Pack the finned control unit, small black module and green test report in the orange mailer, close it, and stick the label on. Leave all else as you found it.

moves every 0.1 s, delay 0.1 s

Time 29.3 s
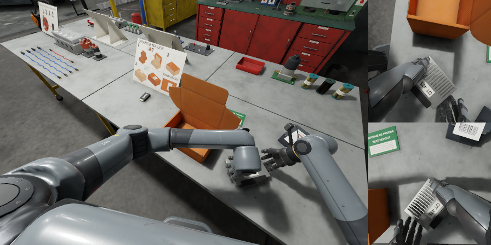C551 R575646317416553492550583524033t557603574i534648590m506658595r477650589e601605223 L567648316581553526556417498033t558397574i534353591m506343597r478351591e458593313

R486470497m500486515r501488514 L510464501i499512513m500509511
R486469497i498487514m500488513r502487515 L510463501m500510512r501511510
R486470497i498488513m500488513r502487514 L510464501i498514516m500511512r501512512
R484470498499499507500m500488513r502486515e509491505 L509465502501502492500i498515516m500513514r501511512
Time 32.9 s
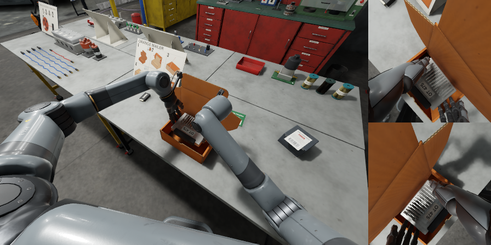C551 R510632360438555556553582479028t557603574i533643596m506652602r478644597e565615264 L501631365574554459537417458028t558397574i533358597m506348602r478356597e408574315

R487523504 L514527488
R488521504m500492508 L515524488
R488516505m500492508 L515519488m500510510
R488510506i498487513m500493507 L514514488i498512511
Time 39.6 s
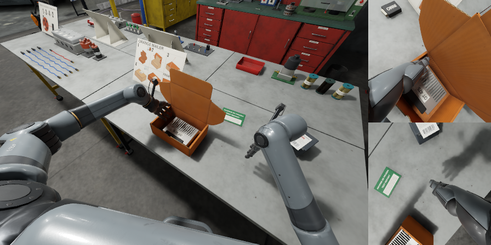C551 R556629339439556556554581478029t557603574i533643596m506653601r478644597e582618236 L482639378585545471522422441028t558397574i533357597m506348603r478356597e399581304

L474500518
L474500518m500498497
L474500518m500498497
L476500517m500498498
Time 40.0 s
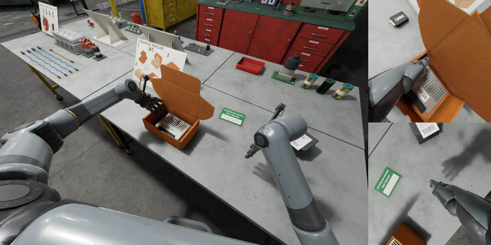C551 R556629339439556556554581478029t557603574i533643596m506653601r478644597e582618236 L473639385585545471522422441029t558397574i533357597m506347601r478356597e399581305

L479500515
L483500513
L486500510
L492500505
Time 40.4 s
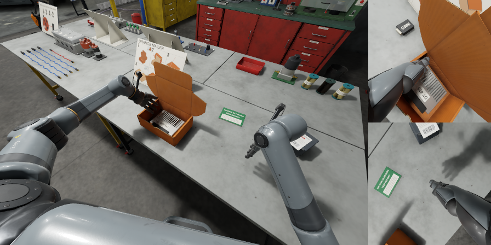C551 R556629339439556556554581478029t557603574i533643596m506653601r478644597e582618236 L463639392585545471522422442029t558397574i533357597m506346601r478356597e402581307

L498498501m500500499
L503487498
L505474497m500500499
L504466497m500500501
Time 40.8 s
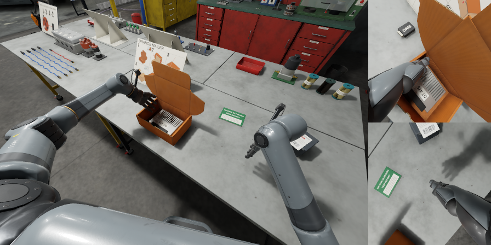C551 R556629339439556556554581478029t557603574i533643596m506653601r478644597e582618236 L463636392585545472522422441029t558397574i533357597m506347600r478356597e401580307

L502465498
L501477499
Lm500501501
L500500500
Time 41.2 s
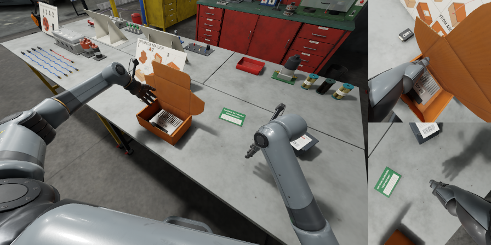C551 R556629339439556556554581478029t557603574i533643596m506653601r478644597e582618236 L464624392585545472522422441029t558397574i533357597m506347601r478356597e398574307

hold
hold
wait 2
L499499500
hold
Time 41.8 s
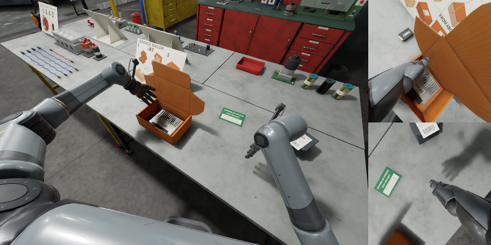C551 R556629339439556556554581478029t557603574i533643596m506653601r478644597e582618236 L464624392585545472522422441029t558397574i533357597m506347602r478356597e398574307

hold
hold
R505497498499500500500e505497500 L503494492497491492500
R509495497498500499500 L506488485494481484500
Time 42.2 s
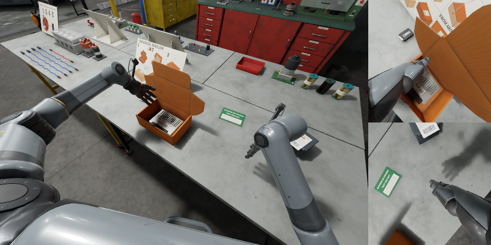C551 R556629339439556556554581478029t557603574i533643596m506653601r478644597e582618236 L463624392585545472522422441029t558397574i533357597m506347602r478356597e398574307

R511493496497500499500 L506486481492478481500
R510493495497500500500 L505485482491478480500
R511494496497500500500 L504488485489479480500
R511495497497500499500 L504490486488479480500
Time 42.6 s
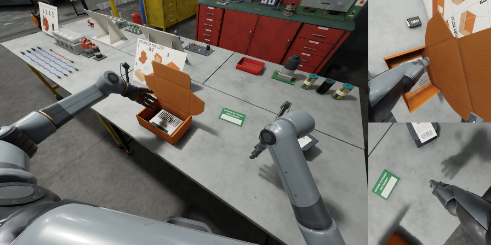C551 R560627338439558554554580475029t557603574i533643596m506653601r478644597e585617237 L467618386598520496517412456029t558397574i533357597m506347602r478356597e389577295

R512493497497499499500 L504490488487479481500
R512491495497499499500 L504491488487480481500
R512490493 L503491488487480481500
R511489493498500499500 L502492488486480481500
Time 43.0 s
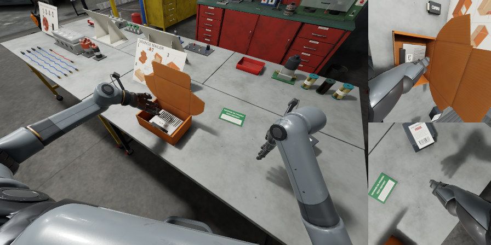C551 R565624336440561551555578471029t557603574i533643596m506653601r478644597e586616238 L468613381596495526501403477029t558397574i533357597m506347602r478356597e383579284

R512489493498500499500 L502492489485481481500
R512490493497499499500e514492501 L502493491485482482500
R511489493e521487498 L502494492485481482500
R510488493498499499500e523485497 L502494492485481482500
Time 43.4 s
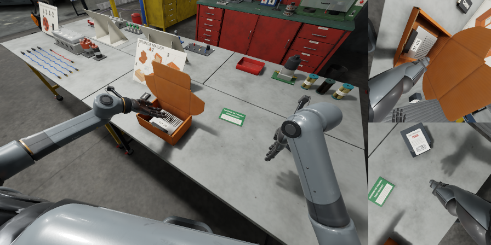C551 R570620333440563549556577469029t557603574i533643596m506653601r478644597e590614239 L469609378581480556478402496029t558397574i533357597m506347602r478356597e380579276

R510488492e521485495 L502494492485481481500
R509487492499499499500e520485494 L501494493484482481500
R508487492e520484494 L500495493484482481500
R508487492499499499500e520483493 L500495494484482482500
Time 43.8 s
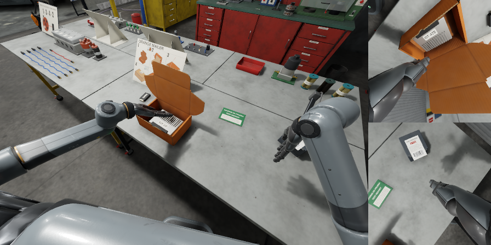C551 R574614330441565547557575468029t557603574i533643596m506653601r478644597e599607237 L468606376555478581452413508029t558397574i533357597m506347602r478356597e377577272

R508488492e518482493 L500495495484482482500
R508487492500500499500e517482492 L500495496484482482500
R507486491e517481491 L500496496483482481500
R506485491e516481492 L500495496483482481500
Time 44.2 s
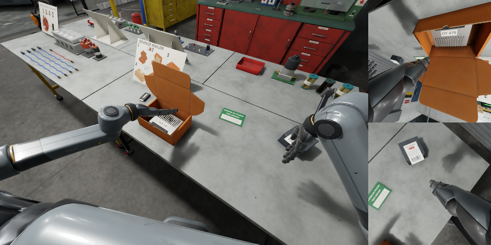C551 R578609326441566547558574468029t557603574i533643596m506653601r478644597e607600233 L467605374525489596428431511029t558397574i533357597m506347602r478356597e376571273

R505485492500499499500e515480492 L499496496483482481500
R506486492e514479491 L498496497483482481500
R506486492e513479490 L498497498483482482500e502497507
R505485491e512479489 L498497498483481481500
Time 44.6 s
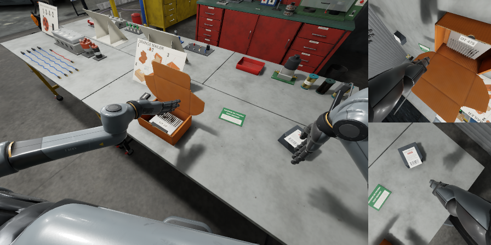C551 R580602323442567547559574468029t557603574i533643596m506653601r478644597e613591230 L465603373498511599410456503029t558397574i533357597m506347602r478356597e376569276

R504485492501499500500e511479489 L497497498483481481500
R504485492e510480488 L497497498483482482500
R503484492501500500500e508480489 L496497499483481482500
R503484492501500500500e507481488 L496497499483481482500
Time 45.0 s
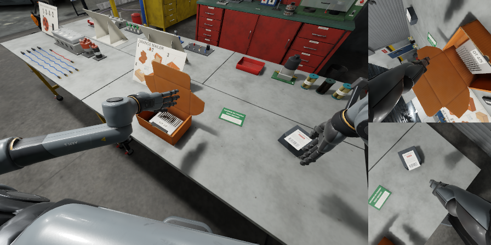C551 R582596319442566547560574469029t557603574i533643596m506653601r478644597e618582225 L463603372478539589403481484029t558397574i533357597m506347602r478356597e377570279

R503485493502500500500e506481488 L496498500483481482500
R504485493e505483489 L496499500483481482500
R503486493501500501500e504482489 L496499500483481482500
R502486494501500501500e503483490 L495499500483482483500
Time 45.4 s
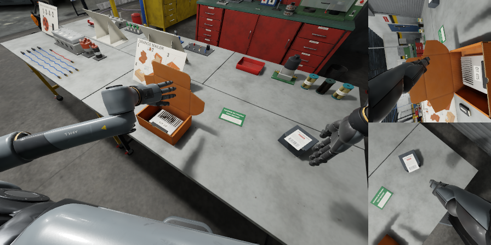C551 R584589316442565549559575471029t557603574i533643596m506653601r478644597e620574220 L461604371469567567409499459029t558397574i533357597m506347602r478356597e379572282

R502487494e502488492 L494500500482481483500
R502487494501500500500e501492493 L494500500482481483500e504502507
R501488495502500501500e500494494 L495500499482481483500e503502506
R501487495e500494495 L494501499482481484500
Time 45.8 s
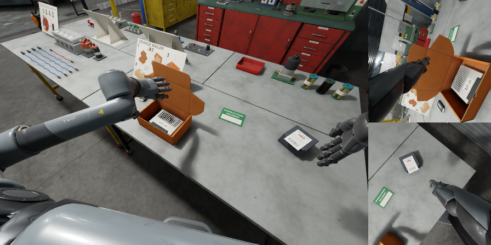C551 R585584314442564550559576472029t557603574i533643596m506653601r478644597e621568216 L460604370473587542423506437029t558397574i533357597m506347602r478356597e381574285

R501487494501500501500e500491494 L494501499482481484500
R501487495e501488493 L494501500481481484500
R501486495501500501500e501487492 L494502499480481484500
R501485495502500501500e500488491 L494503498480482485500
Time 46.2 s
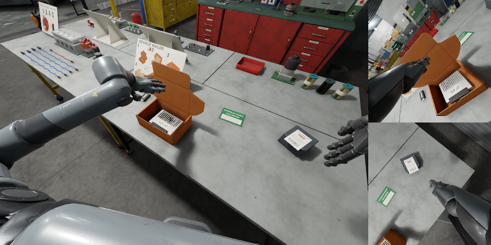C551 R585578311441562552558577473029t557603574i533643596m506653601r478644597e621565214 L458605369491599505448500414029t558397574i533357597m506347602r478356597e383576287

R501486495502501501500e499489493 L494504498480482486500
R501486494e500495494 L494503498480482487500
R501486494501500501500e499494496 L495504497479483487500
R502486495502500501500e499493493 L495504496478483487500
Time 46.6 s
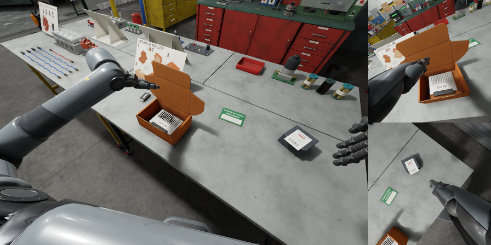C551 R585571309441560554556579474029t557603574i533643596m506653601r478644597e621560211 L456607367515596476471481406029t558397574i533357597m506347602r478356597e385578288

R502488496502500501500e499493493 L495505496477483488500
R501488496501500501500e500496496 L495505495476484488500
R501487497501500501500e500495497 L496505494477485488500
R501488496501500501500e499494497 L496506494476486489500
